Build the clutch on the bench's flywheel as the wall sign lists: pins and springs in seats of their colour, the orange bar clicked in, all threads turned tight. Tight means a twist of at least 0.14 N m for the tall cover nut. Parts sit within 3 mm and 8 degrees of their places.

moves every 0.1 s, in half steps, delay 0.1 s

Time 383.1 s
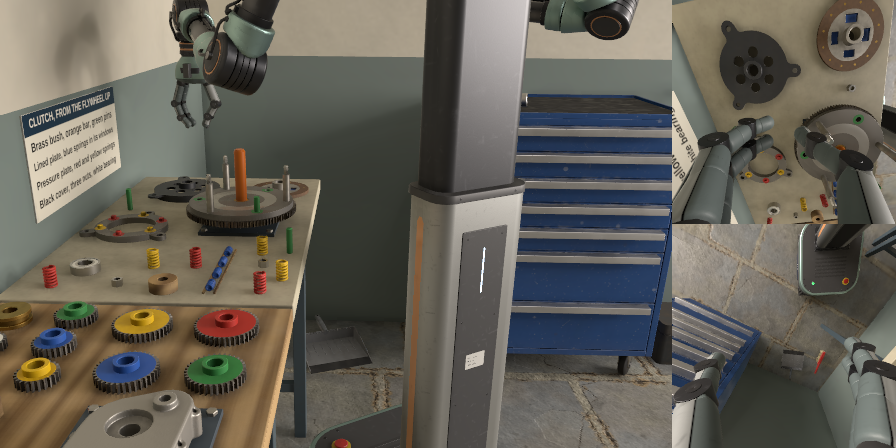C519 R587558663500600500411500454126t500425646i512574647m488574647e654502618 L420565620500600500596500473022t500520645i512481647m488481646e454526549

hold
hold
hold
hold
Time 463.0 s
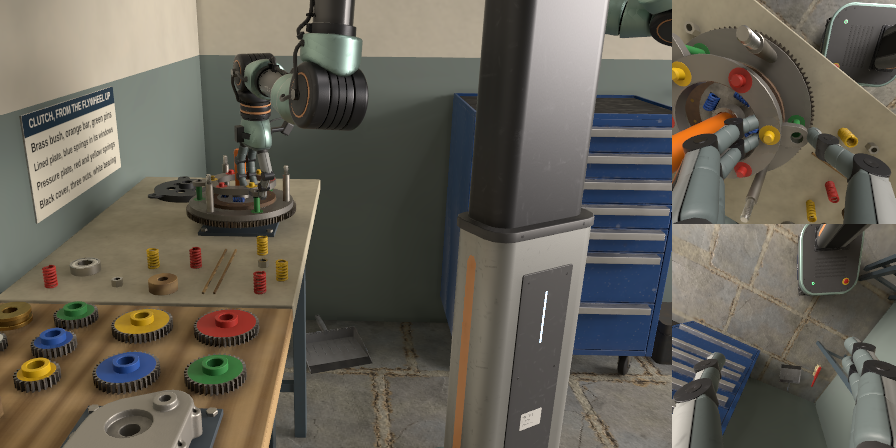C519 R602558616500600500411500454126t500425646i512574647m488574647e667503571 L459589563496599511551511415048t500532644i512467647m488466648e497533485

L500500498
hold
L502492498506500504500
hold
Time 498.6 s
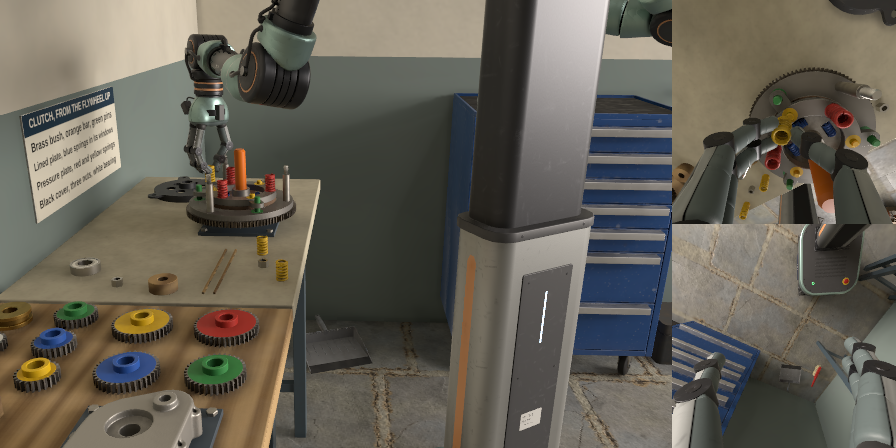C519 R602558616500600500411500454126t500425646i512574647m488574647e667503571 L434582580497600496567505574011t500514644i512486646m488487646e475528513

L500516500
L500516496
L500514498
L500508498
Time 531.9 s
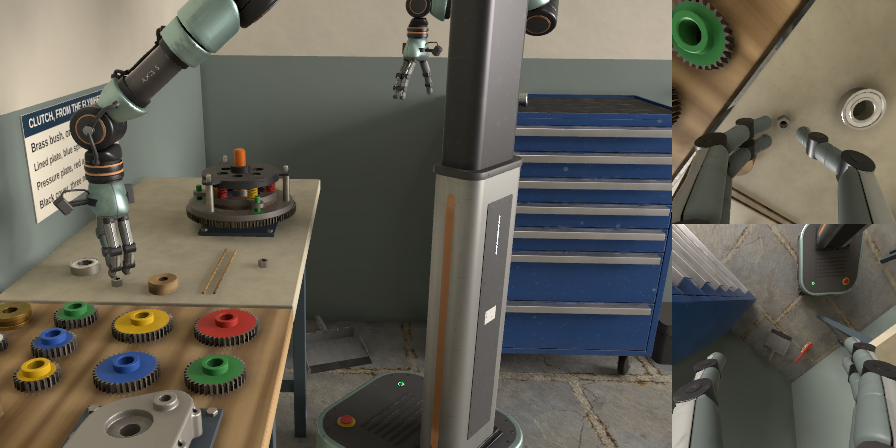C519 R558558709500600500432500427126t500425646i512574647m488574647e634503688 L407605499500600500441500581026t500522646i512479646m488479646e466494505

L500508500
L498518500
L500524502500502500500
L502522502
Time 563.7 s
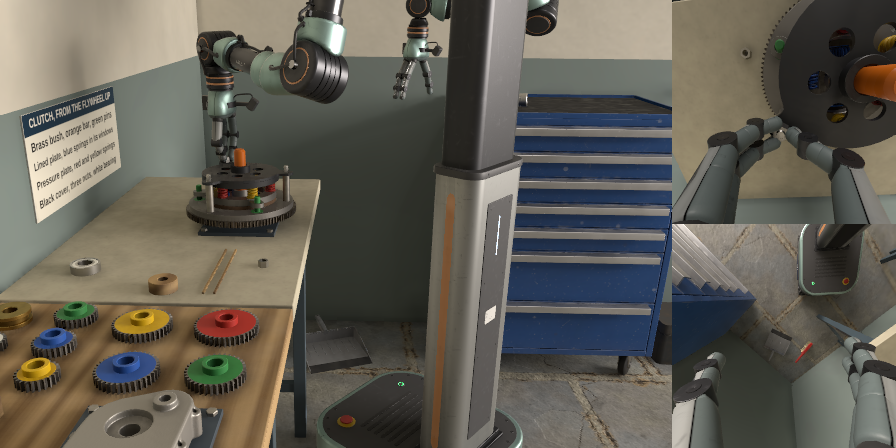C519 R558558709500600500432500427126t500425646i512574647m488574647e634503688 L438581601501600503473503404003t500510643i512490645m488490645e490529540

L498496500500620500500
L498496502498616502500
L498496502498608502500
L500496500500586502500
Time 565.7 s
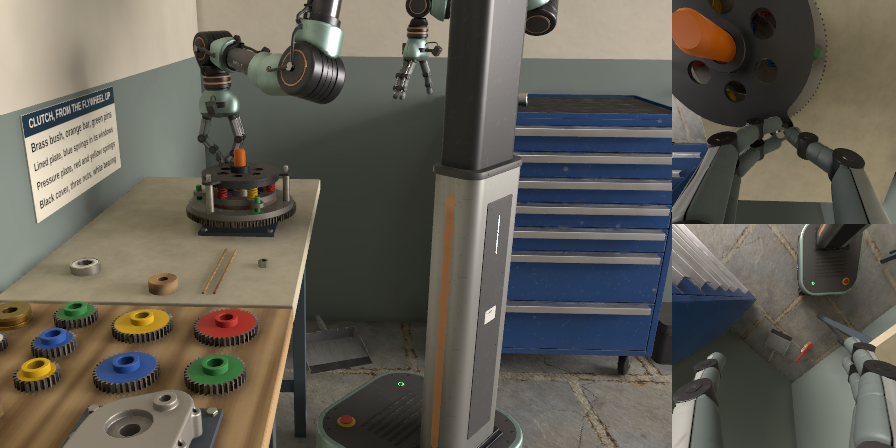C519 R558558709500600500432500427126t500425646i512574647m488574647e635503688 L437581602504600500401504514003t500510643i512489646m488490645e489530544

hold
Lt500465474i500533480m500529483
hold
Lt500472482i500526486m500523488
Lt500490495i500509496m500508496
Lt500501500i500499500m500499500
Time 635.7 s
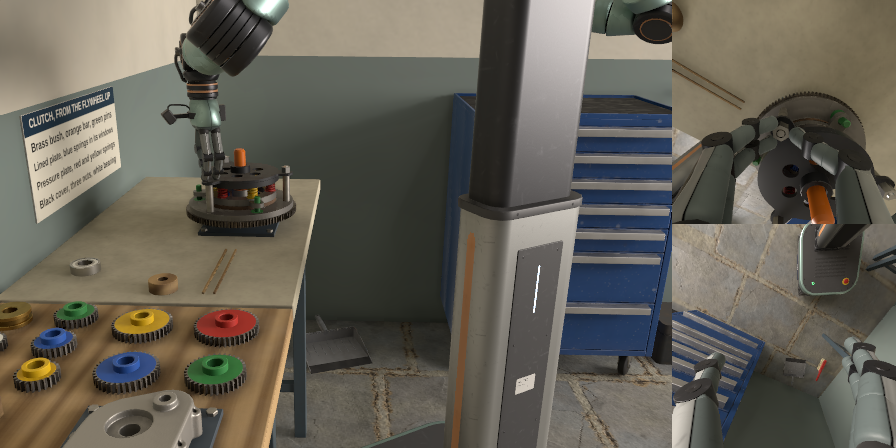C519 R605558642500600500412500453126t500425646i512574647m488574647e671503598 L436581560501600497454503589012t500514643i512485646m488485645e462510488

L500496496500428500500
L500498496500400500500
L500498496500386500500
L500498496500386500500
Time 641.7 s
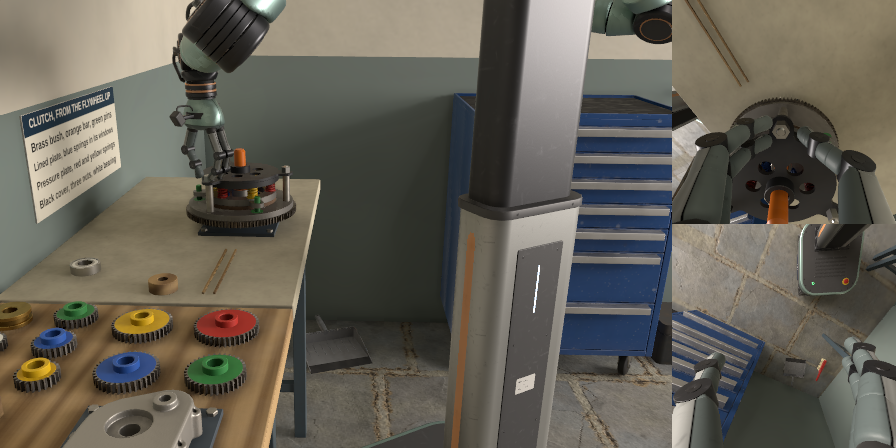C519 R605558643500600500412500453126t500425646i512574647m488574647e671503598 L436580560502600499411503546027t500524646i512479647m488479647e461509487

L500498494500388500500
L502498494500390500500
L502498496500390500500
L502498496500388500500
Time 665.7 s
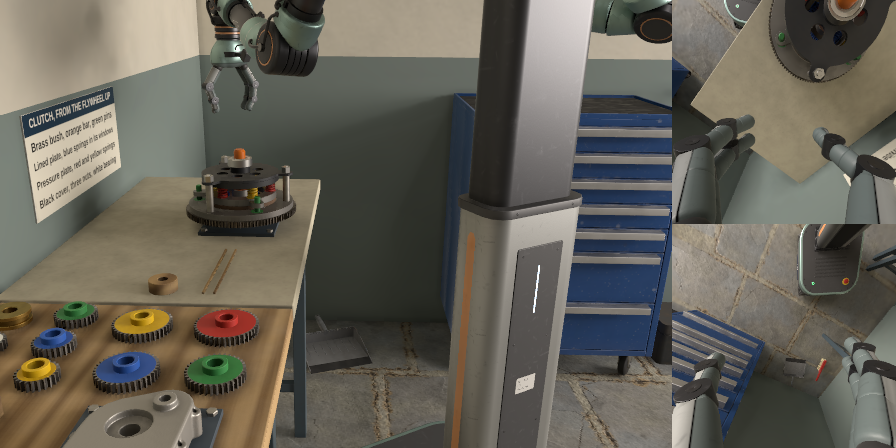C519 R605558643500600500412500453126t500425646i512574647m488574647e671503598 L439556624500600500421500439064t500541646i512460647m488460647e477520557

hold
hold
hold
hold
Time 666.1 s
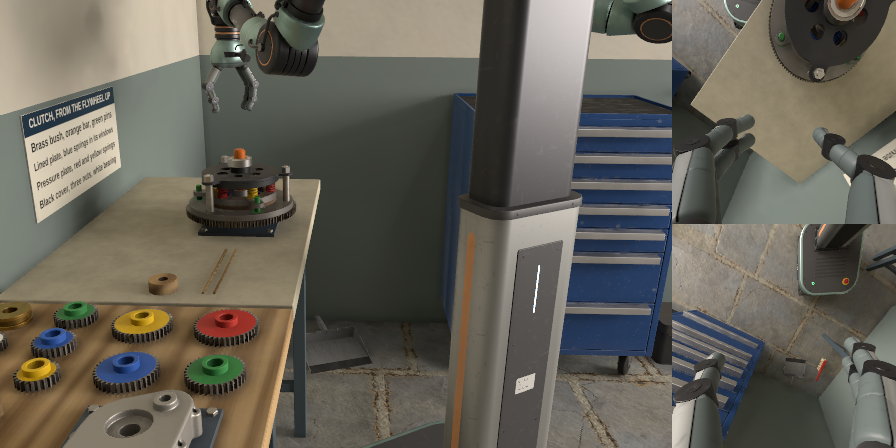C519 R605558643500600500412500453126t500425646i512574647m488574647e671503598 L439556624500600500421500439064t500541646i512460647m488460647e477520557

done
